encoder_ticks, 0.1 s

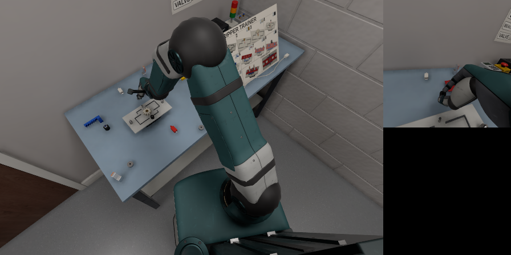R joints -29 37 113 -19 43, 579 322 95, 8 51 -86, 100 -7 5, 4, tips 15 33 124, 16 59 126, 6 44 64. Torso joints 597. Base. Camera 5 163 751, 48 -8 -87, -15 -99 0
1723,2468,3336,1829,2533,4,15,33,124,16,59,126,6,44,64,597,0,0,2048

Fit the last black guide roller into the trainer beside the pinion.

1713,2436,3419,1783,2534,0,16,40,122,17,51,123,6,45,63,597,0,0,2048
